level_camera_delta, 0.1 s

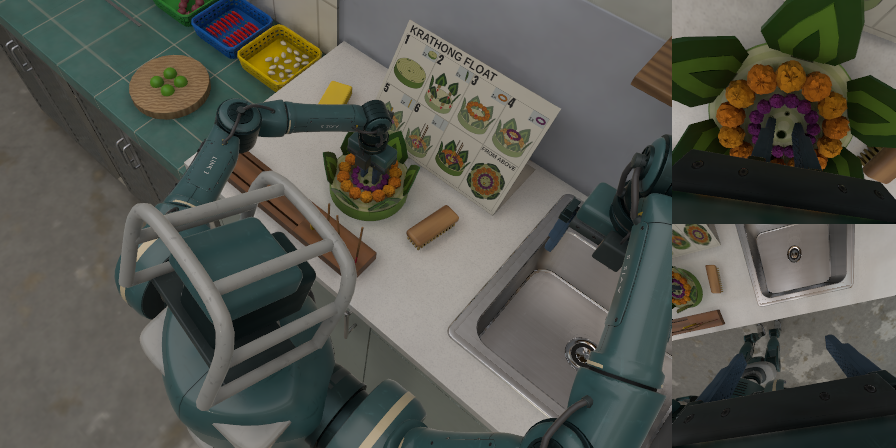R 327 653 321, 0 100 0, 75 0 -66, 110. L 80 1145 819, 0 100 0, 77 0 -64, 24. Base. Camera 2109, 0 86 51, 100 0 0

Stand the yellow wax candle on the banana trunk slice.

L500488500500500500500 B500500500
